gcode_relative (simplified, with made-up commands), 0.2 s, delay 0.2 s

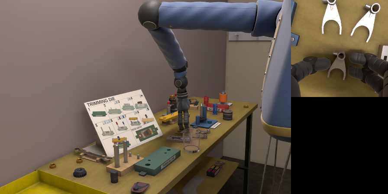R 583 -508 29, -11 -1 -99, -14 99 1, 35, tips 0 -29 159, 15 28 160, -15 28 160. Base. Camera 148 1061 573, 39 -90 -22, -92 -39 -3

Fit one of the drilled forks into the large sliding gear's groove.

G91 G1 X-0.1 Y-0.3 Z-5.7 A0.0 B0.0 C0.0 S23.6
M100 (thumb) 0.0 1.0 0.0
M100 (index) 0.0 -1.0 0.0
M100 (middle) 0.0 -1.0 0.0
